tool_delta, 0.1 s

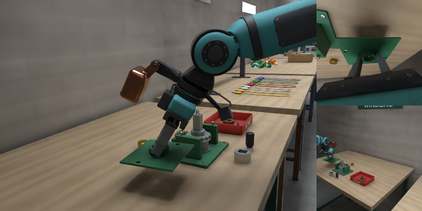R -7 216 550, -50 86 8, -15 0 -99, 42. Camera 302, -1 23 97, 100 5 0

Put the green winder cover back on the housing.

R495459452502500503490
